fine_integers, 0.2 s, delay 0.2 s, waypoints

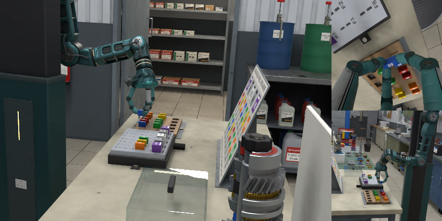R 108 -337 96, 1 0 -100, 75 66 0, 17, tips 0 -12 152, 24 14 151, -9 5 153. Base. Camera -1278 -896 480, 92 31 -25, 33 -94 5
10846,-33737,9605,12847,28588,-15,1747,0,-1208,15183,2448,1413,15135,-932,538,15255,0,0,0

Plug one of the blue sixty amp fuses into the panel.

2509,-37954,11026,12838,28607,-94,322,0,287,14365,549,314,14235,1216,-732,13786,86,3,7
